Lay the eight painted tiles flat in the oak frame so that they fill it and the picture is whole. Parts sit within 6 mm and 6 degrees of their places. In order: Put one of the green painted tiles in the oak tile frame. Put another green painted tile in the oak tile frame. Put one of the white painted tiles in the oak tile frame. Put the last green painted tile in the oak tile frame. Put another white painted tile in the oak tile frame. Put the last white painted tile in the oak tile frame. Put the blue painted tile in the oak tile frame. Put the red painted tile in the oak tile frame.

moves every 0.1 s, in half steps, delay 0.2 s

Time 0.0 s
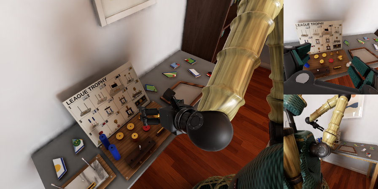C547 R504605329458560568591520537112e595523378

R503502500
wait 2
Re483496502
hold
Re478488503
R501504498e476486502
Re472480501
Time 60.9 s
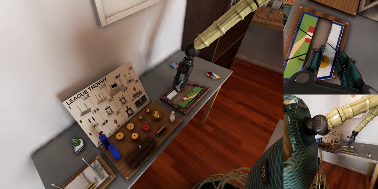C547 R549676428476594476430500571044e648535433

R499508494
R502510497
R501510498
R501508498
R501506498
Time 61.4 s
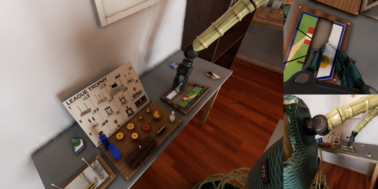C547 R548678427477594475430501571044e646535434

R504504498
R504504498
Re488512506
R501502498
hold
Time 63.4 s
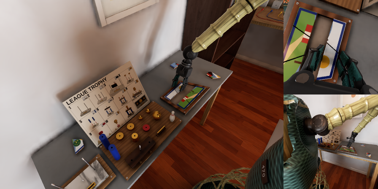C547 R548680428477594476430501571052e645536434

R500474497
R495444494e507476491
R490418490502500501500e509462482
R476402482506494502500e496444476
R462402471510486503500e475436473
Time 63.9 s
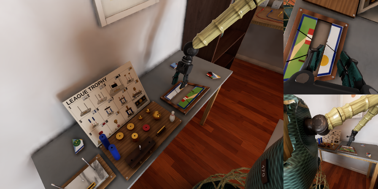C547 R547669427477594476430500571052e648530431

R447412461521474506500e449428471
R440426453529464508500e427424466
R434440449535454510500e407422463
R429452445537448508500e393426458
R426462442537446508500e384432453
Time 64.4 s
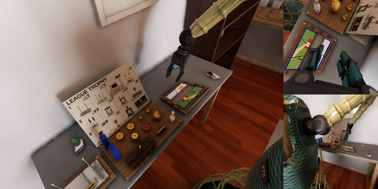C547 R533647418475596490414483548052e636508420

R427470441535444507503e382440449
R425474440535440504500e379448444
R425478437533440503500e383458442
R423482436532440502500e390470446
R425486434532440502500e395480449
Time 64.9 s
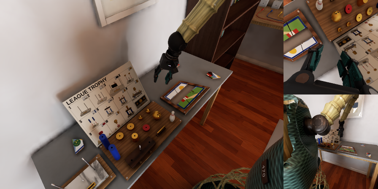C547 R514639404472596507404472496055e613492407

R426490435530438500500e401488454
R423492436528438499503e404494454
R422492434527438498500e409500455
R421496432525438497500
R423498433525440497500
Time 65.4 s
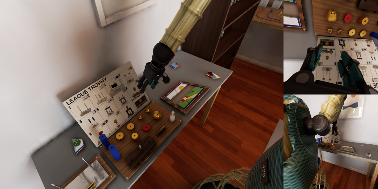C547 R491635386465592515428483433058e584484389

R422500434525438497503
R423500433525438497500e418514449
R422502434525438497500e424520454
R423504436526438495500e423524456
R423506436528438494503e427528461
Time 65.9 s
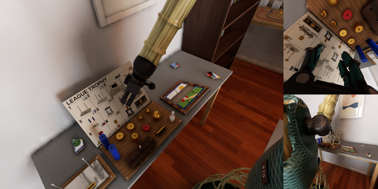C547 R472635370461591515471503404061e567484376

R423506436528440494500e429534471
R424508438526440492500e433542479
R423510440529438492500e434548484
R424512444530440490500e435554490
R424514444531440489500e435558490
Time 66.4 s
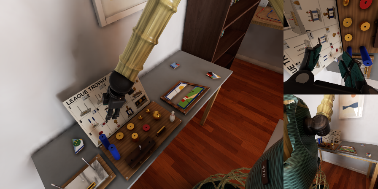C547 R450636353459590515528528408064e550489364

R424514444533438487503e433562489
R426516448535438487500e432564483
R428518452537440485500e433566479
R429522455539440482500e431572472
R429524461540440478500
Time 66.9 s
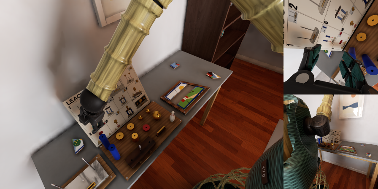C547 R429640339461590519575543451067e535501359

R432528467541440476500
R435532473542442475500
R436538481543444470500e432592447
R441544492544448469500e434600449
R444560510540456471500
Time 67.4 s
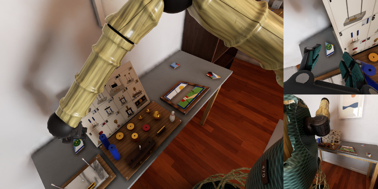C547 R410647330469589533595529514067e518518348

R450572525531466476500
R465578536518480486500
R481574541e474586505
R494564534e482572514
R500550523
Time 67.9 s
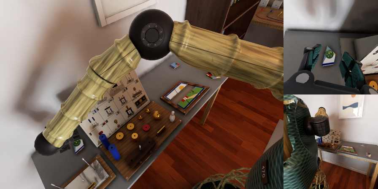C547 R397665334476585548589499546067e505542338

R500530510
R503518502
hold
hold
hold
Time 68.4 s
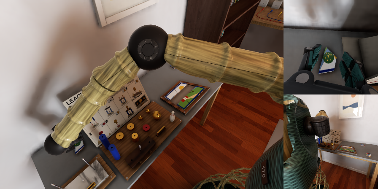C547 R396675338475584548589500546067e503551339

hold
R501500498
hold
R503504500
R503510500
R503518502500498500497
R503522502502498501497
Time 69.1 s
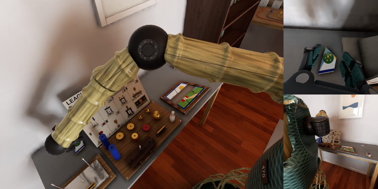C547 R396675339475584548589500546067e502552339

R503522502
R503520500
R503516500500500500500
R501510498
R501506498
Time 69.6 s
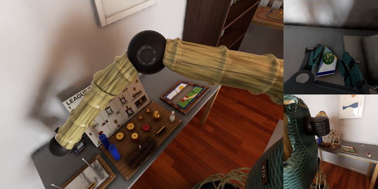C547 R396680339474584548588500547064e502555338

R503502500
R503502500500500500478
hold
hold
hold
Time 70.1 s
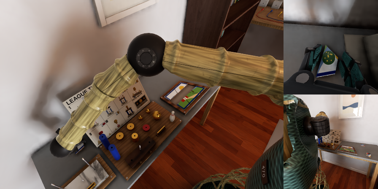C547 R396682339474584548588500547056e501556338

hold
hold
R501492498500500500490
R502480497
R501456483e502492501
R498428460e505476494
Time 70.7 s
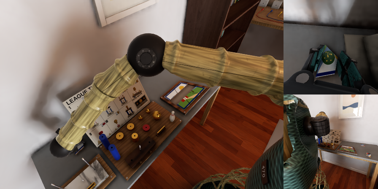C547 R396682339474584548588500547050e501556338

R501408440e506460479
R510400425e509448469
R535400429500510500500e513440470
R567406453500530500500e517436475
R588422487500552497500e520446490
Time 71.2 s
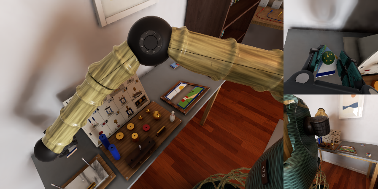C547 R397660325474584548588500547049e505538332

R597440515500566497500
R601458536500572497500
R601466546500574497500
R604468552500574497500e517482541
R601474556498572499500e518486552
